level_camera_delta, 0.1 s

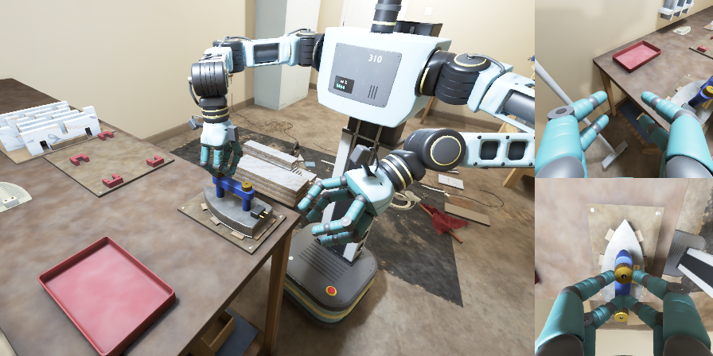R -89 364 554, 10 99 -6, 52 0 85, 18, tips 18 -17 129, 19 17 130, -19 6 126, -19 -4 126. L 102 312 328, -79 57 -21, -26 0 97, 44, tips 19 30 131, 19 -30 131, -19 -30 131, -19 30 131. Base. Camera 491, 3 57 82, 100 -5 0

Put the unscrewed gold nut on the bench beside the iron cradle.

R502497506500465500485t500524489i500464479m500478486r500522485 L500500500500500500501t500500500i500500500m500500500r500501499 B500500500
